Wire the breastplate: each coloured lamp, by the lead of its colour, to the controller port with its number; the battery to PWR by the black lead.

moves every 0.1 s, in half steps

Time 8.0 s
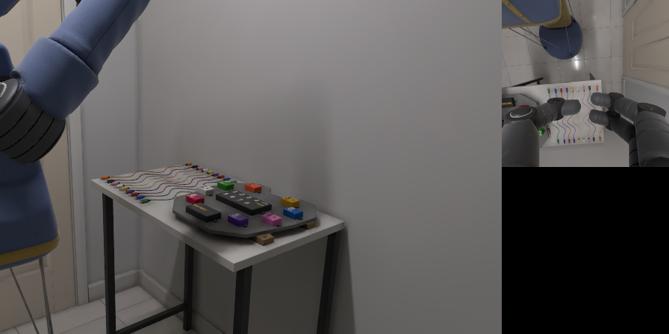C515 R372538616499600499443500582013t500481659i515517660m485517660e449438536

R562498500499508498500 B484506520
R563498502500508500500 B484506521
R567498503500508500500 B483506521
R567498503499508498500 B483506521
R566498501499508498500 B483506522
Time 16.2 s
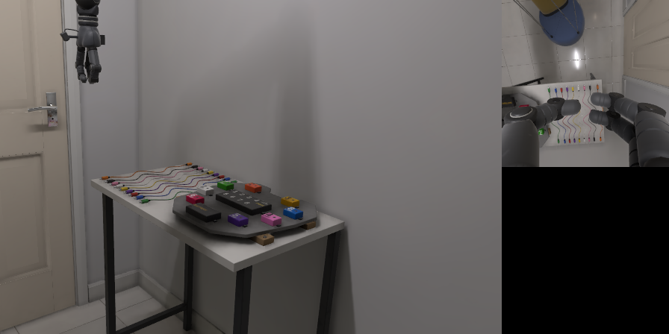C515 R372538617500600499443501582013t500481659i515517660m485517660e449407554

Re502494508
R496496499e502496508
Re503496505
Re503498505
R498496499
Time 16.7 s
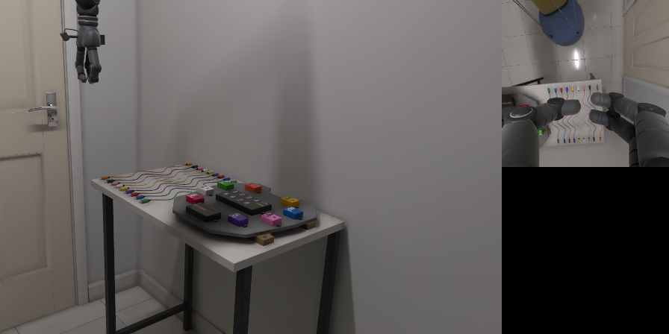C515 R371538617500600499443501582013t500481659i515517660m485517660e449405556

Re503498503
hold
hold
hold
hold
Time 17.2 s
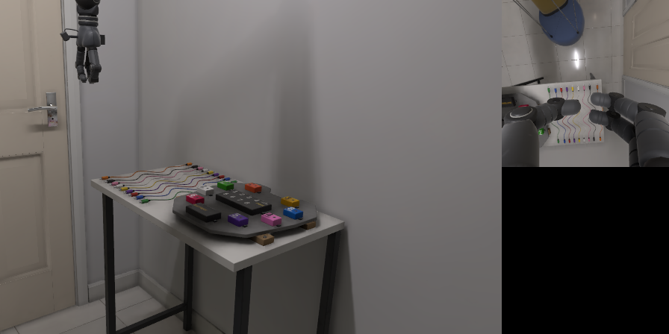C515 R372538617500600499443501582013t500481659i515517660m485517660e449404557

hold
R499498496
R509508494498490501500
R520522489499478502500
R536540480498460507500
R549552475499442511500e548530469
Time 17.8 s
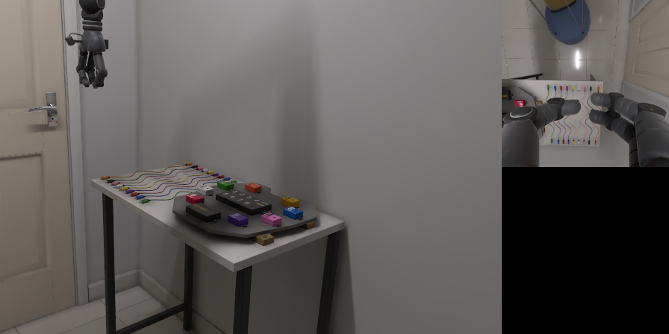C515 R376543615498600498431500572013t500481659i515517660m485517660e453407554

R555558473499430513500e552530463
R553556474502424514500e547530465
R549556473502422514500e545530466
R545552474504422515500e536526470
R543550474505422517500
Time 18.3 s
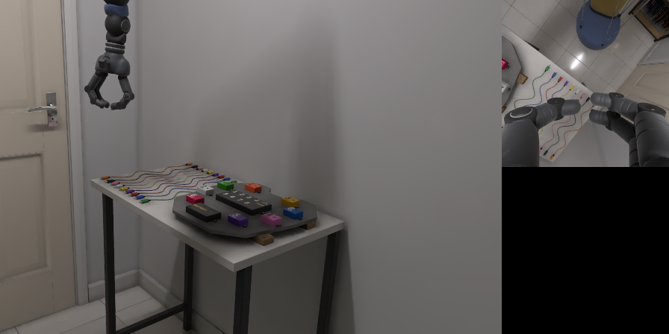C515 R390558608487599493402488514013t500481659i515517660m485517660e464414546

R545548474507420517500
R547548473509420518500e528522474
R544548472511420520500e523518477
R542546472513422519500
R544546472515422519500
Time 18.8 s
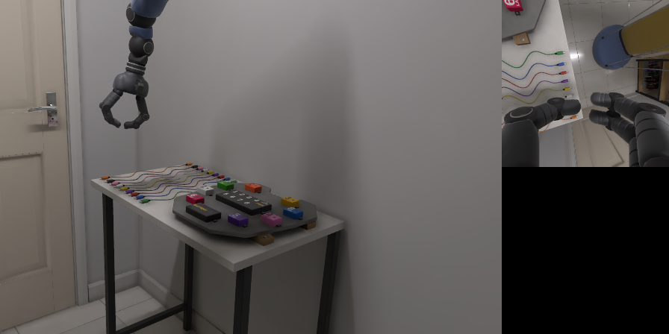C515 R402572601477597489420474446013t500481659i515517660m485517660e471419539

R546548471516422521500
R544550472516424523500e515522488
R544554472518424522500e509522496
R542558472521426524500
R539566475523428523500e525562485
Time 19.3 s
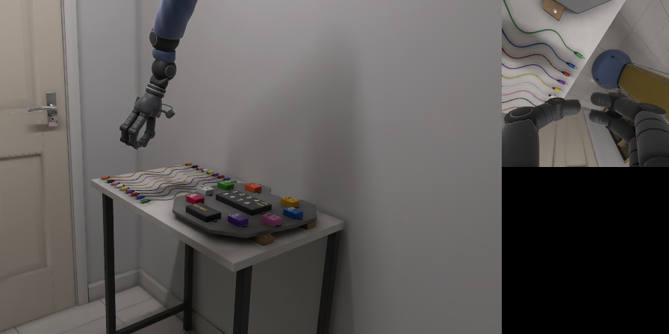C515 R414586594466593484479476405013t500481659i515517660m485517660e474425536

R537570476523432523500e533590477
R529572478520442520500e533602475
R519566487519452516500e524590481
R508550492513466511500e514570490
R501532496508480506500e507548496
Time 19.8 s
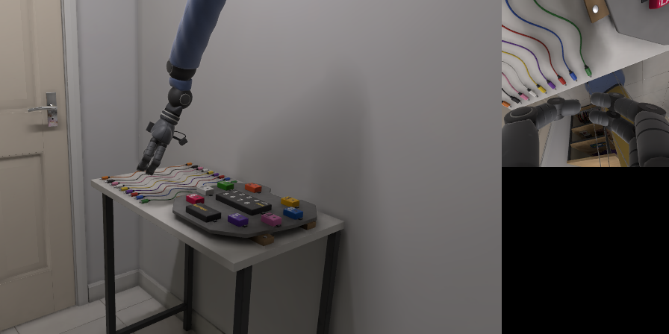C515 R421603589459589480529493405013t500481659i515517660m485517660e481446531

R498514499505492503500
hold
hold
hold
hold
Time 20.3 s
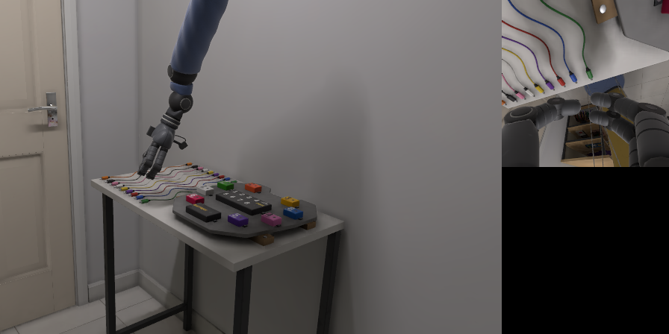C515 R421605589458589481533495406013t500481659i515517660m485517660e482448530

hold
hold
hold
R496496499
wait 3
R498508499e499516502
R497520497e504532499
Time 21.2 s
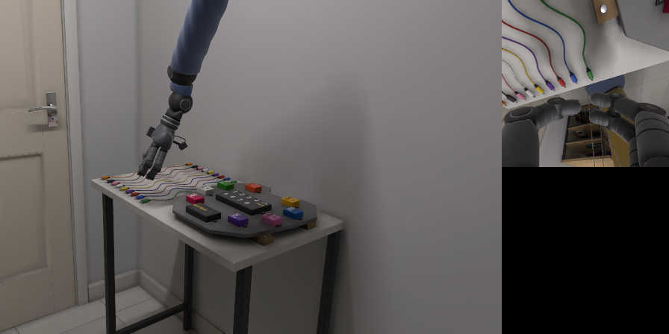C515 R420607589459589481533495406013t500481659i515517660m485517660e482449530

R498538494e508562490
R500550494500498500500e507580488
R498554492e505584486
R499546496e502570485
R497532497e501550487
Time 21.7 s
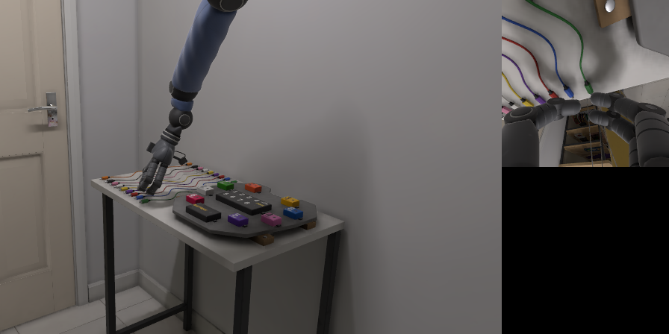C515 R421619588458589480534495406013t500481659i515517660m485517660e483466527

R497520497e500538492
Re499524498
R498500499
hold
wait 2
R499504498499498498500
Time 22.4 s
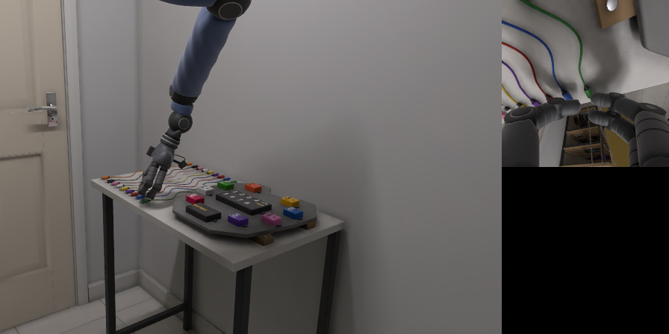C515 R421621588458589480533495406013t500481659i515517660m485517660e483470525

R501514498
R501520498500496500500
R501520498
R499514496
R499510496
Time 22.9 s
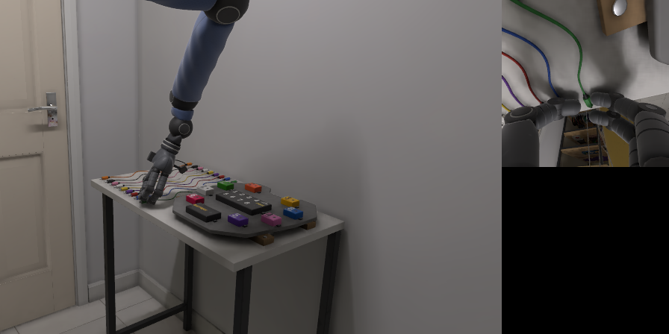C515 R421626588459589479536495407012t500482658i515517660m485517660e482473527

hold
R497506497499500498500t500503501i500497501m500496501
Rt500504501i500496501
Rm500495500
Rt500504500i500496501m500494499
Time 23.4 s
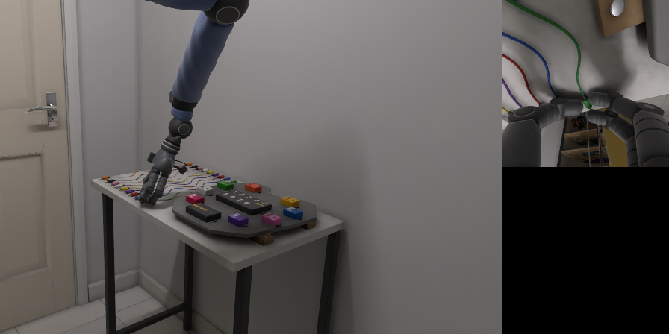C515 R421626588460589480535495407005t500486659i515514658m485513661e482473527

Rt500504500m500494500
Rt500499500i500502502m500495500
Rt500500499i500500501m500500499
Rt500502497i500498500m500500498
Rt500507496i500495499m500497497
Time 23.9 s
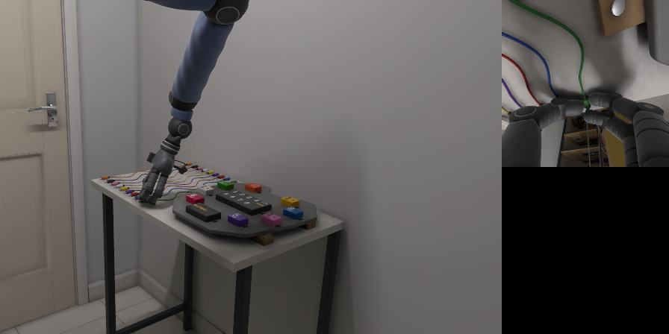C515 R421626588460589480535495407002t500487658i515514658m485509659e482473527

hold
Rt500506497m500497499
hold
hold
R495490495503500497500
